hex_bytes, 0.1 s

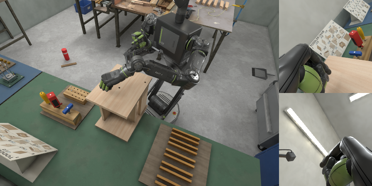R -12 507 786, -73 -2 -68, 0 -100 3, 0, tips 21 44 80, 18 48 125, 6 44 75, -10 40 66, -22 39 60. L -145 622 539, -34 94 -4, 87 33 36, 0, tips 21 -44 80, 18 -48 125, 6 -44 74, -10 -40 67, -22 -39 59. Base. Camera 1778, 4 77 64, 100 -6 0

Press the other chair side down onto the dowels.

7FE801806800800800FFF8008008008008008008008008008008008008008008007F9800802800800800FFF800800800800800800800800800800800800800800800800800800
